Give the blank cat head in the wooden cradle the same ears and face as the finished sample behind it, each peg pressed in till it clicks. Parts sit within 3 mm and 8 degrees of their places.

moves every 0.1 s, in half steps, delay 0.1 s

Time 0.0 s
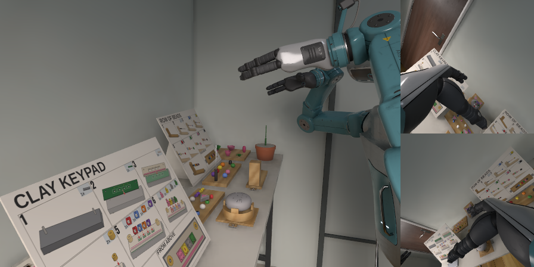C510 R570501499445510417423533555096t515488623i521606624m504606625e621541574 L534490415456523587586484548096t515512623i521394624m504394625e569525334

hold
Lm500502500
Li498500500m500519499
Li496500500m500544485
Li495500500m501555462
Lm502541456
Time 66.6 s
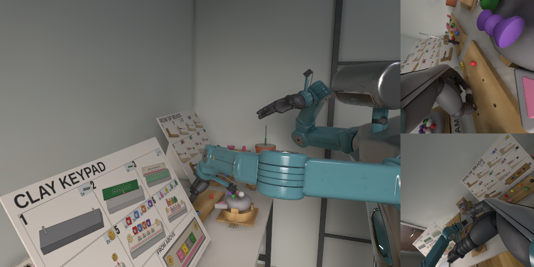C510 R562521501445511417426539555096t515488623i521606624m504606625e617558576 L490595480448585505490500400004t517467606i518439608m506457574e538542389

Lt501501499i501502498
L500500500t501498498i501503497m500500497
L500494500t500496498i500501498
L500484500t500496499i500502500m500500497
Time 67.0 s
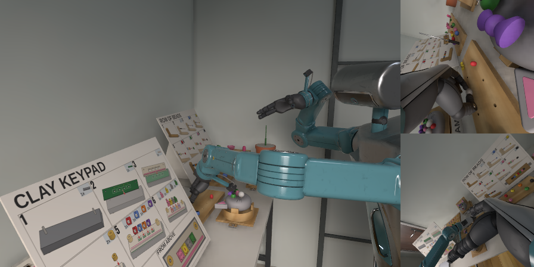C510 R562521501445512417426539555096t515488623i521606624m504606625e617558576 L490594480448585505490500400004t518468606i518440607m506457572e538542389

L503474499m500500497
L504472497i501504499m500500497
L512470495500494500500t500497499i501505498m500500497
L523466490500488500500
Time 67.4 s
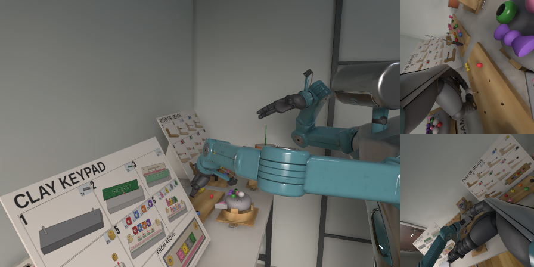C510 R562521501445511417426539555096t515488623i521606624m504606625e617558576 L491589480448585505491500400004t518467606i518440608m506457568e539541388

L537460481500482500500m500500497
L549452476500478500500
L562450472498472499500e516446474
L575452465498466499500m500499499e519442476
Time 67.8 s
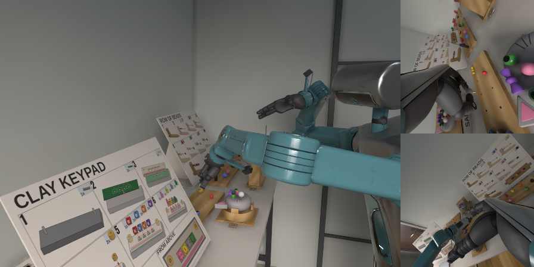C510 R562521501445511417426539555096t515488623i521606624m504606625e617558576 L502579475448585496508500400004t518468607i519440608m507457565e541530382

L582464460500466500500
L585480459501466498500
L579492462501470498500
L570498467498474499500
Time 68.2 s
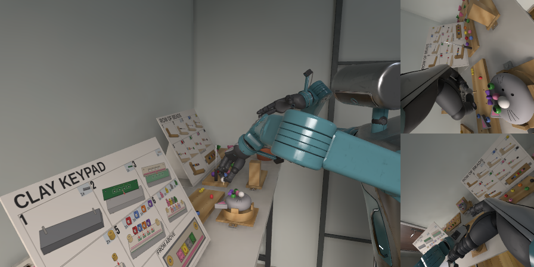C510 R562521501445511417426539554096t515488623i521606624m504606625e617558576 L519574466450585484531501405005t518468607i519440608m506456565e545522378

L554504474498480499500e507480504
L539510482499486497500e505486507
L523514490501490498500
L512518495
